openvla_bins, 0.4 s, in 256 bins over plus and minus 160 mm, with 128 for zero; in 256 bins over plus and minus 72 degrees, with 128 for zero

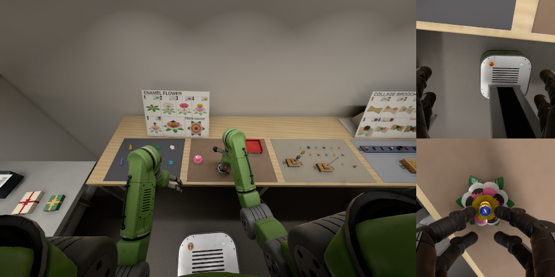R 106 158 768, 0 63 78, 43 -70 57, 21, tips 19 -18 146, 18 18 147, -18 18 146, -18 -18 146. L -201 227 634, 0 63 78, 100 -5 4, 126, tips 18 74 147, 18 -74 147, -18 -74 147, -18 74 147. Base. Camera 739, 0 -63 -78

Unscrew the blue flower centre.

128 128 128 128 128 128 35 128 129 128 128 126 128 128 126 128 128 129 128 128 128 128 128 128 128 255 128 128 128 128 128 128 128 128 128 128 128 128 128 128 128
